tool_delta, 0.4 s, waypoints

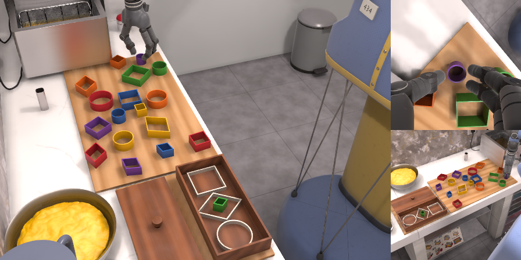R -201 899 1441, 3 100 -1, 88 -3 -48, 37, tips 0 -30 177, 15 30 178, -15 30 178. Base. Camera 958, 0 67 75, 100 0 0

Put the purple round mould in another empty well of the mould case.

R501500514500500500477t500505500i500496500m500496500
